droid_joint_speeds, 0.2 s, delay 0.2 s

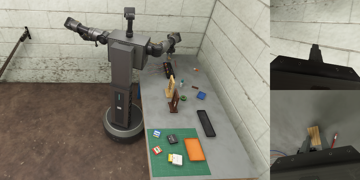R joints 88 21 -123 53 -61 19 -88, 647 -327 39, -1 0 -100, 57 -82 0, 32. L joints 3 102 -56 130 29 -31 82, 447 509 187, 87 1 -49, -1 100 0, 0. Torso joints 762. Base. Camera -1372 -513 1331, 69 20 -69, 34 -94 6

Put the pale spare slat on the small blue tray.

[0.11, 0.64, 0.10, 0.67, -0.05, -0.28, 0.23, 1.00, 0.00, 0.00, 0.00, -0.02, 0.00, 0.02, 0.01, 1.00, 0.000, 0.000, 0.000, 0.00]
